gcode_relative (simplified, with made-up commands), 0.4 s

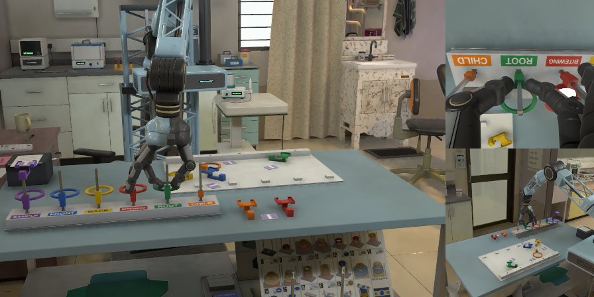R 862 -134 92, -2 -5 -100, -14 -99 5, 16, tips 0 -21 175, 30 95 176, 0 18 176, -30 95 176. Base. Camera 2092 -330 524, -93 26 -27, 27 96 -1

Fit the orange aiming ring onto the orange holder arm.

G91 G1 X-11.4 Y6.2 Z57.0 A0.0 B-0.1 C-0.3 S26.0
M100 (thumb) 0.0 -2.0 0.6
M100 (index) 0.0 20.1 -11.0
M100 (middle) 0.0 3.2 1.6
M100 (ring) 0.0 22.1 -12.9
